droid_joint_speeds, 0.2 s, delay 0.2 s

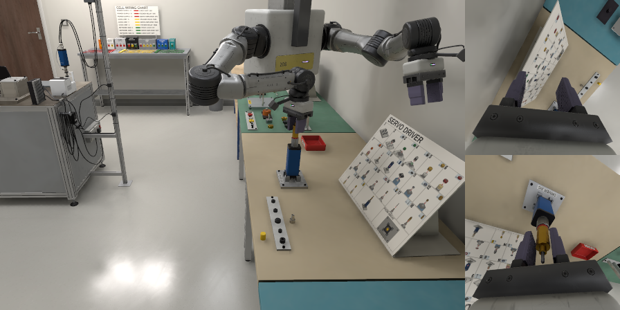R joints 68 54 -82 135 74 -92 166, 355 -205 215, 0 0 -100, -100 -7 0, 27. L joints 87 -13 -54 35 44 -90 33, 713 -76 388, 36 -3 -93, -13 -99 -2, 55. Torso joints 435. Base. Camera 1200 -979 633, -78 47 -42, 51 86 0

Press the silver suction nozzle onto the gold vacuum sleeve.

[0.04, 0.00, 0.03, 0.02, 0.07, -0.03, -0.01, 0.67, 0.00, 0.00, 0.00, -0.01, 0.00, 0.00, 0.00, 0.41, 0.001, 0.000, 0.000, 0.00]
